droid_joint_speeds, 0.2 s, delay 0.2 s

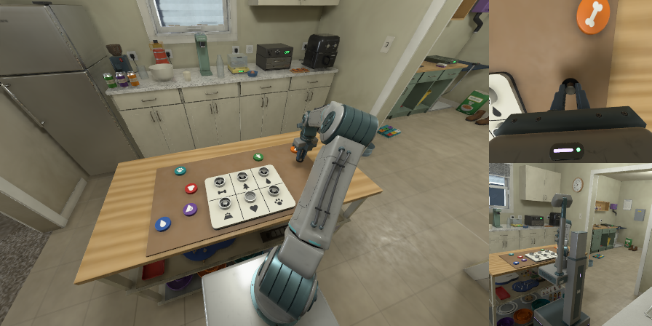R joints 51 43 22 80 -17 60 -25, 535 -362 70, 0 0 -100, -2 -100 0, 18. Torso joints 415. Base. Camera 3 124 651, 69 -22 -69, -30 -95 0

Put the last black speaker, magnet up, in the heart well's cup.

[-0.12, -0.56, 0.11, 0.91, 0.12, -0.37, 0.32, 1.00, 0.000, 0.000, 0.000, 0.00]
